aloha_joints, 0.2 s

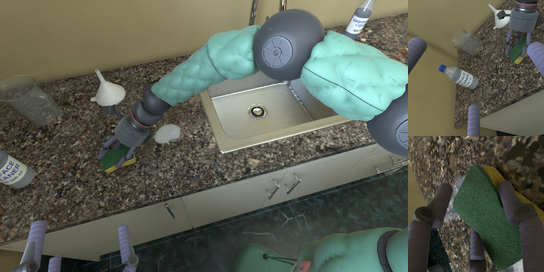R joints 7 69 0 66 52 33 99, 766 -62 949, 42 64 -65, 55 -75 -38, 53. L joints 12 -6 37 119 118 50 -9, 528 105 1224, 76 -63 -17, -64 -68 -35, 102. Torso joints 335. Camera 355 55 1524, 29 -46 -84, -87 -50 -3
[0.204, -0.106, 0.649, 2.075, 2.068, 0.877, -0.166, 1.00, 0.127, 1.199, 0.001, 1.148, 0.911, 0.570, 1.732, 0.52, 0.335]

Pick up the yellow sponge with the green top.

[0.204, -0.107, 0.649, 2.076, 2.068, 0.877, -0.166, 1.00, 0.148, 1.101, 0.032, 1.245, 0.976, 0.533, 1.672, 0.51, 0.335]
